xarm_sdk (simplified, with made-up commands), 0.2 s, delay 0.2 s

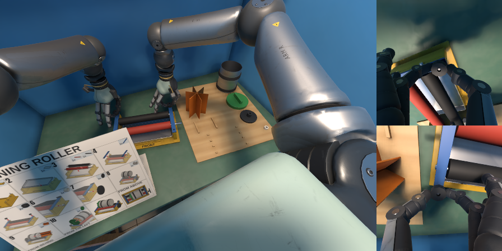R 606 -171 922, -2 4 -100, 2 100 4, 21, tips 0 -22 144, 23 77 145, 0 17 146, -23 87 142. L 671 78 920, -4 4 -100, 73 -68 -6, 21, tips 0 20 145, 23 -80 144, 0 -18 146, -23 -79 145. Base. Head -27 54. Camera 123 -34 1414, 53 -27 -81, -45 -89 0
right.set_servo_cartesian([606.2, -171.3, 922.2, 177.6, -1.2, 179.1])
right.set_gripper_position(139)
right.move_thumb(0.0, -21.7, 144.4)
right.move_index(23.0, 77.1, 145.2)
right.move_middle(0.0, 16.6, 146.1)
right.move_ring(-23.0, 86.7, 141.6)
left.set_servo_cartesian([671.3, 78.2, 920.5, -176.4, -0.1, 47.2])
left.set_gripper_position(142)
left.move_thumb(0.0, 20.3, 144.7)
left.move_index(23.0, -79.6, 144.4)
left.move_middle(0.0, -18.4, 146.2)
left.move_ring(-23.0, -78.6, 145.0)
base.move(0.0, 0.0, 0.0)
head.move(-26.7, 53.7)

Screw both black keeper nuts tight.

right.set_servo_cartesian([605.6, -172.5, 921.9, 177.6, -1.3, 135.6])
right.set_gripper_position(40)
right.move_thumb(0.0, -10.0, 140.4)
right.move_index(23.0, 77.9, 145.2)
right.move_middle(0.0, 0.2, 139.7)
right.move_ring(-23.0, 87.9, 139.5)
left.set_servo_cartesian([670.5, 78.1, 920.7, -176.3, -0.1, 3.9])
left.set_gripper_position(41)
left.move_thumb(0.0, 8.8, 140.6)
left.move_index(23.0, -77.8, 145.4)
left.move_middle(0.0, -0.7, 139.6)
left.move_ring(-23.0, -77.5, 145.4)
base.move(0.0, -0.1, 0.0)
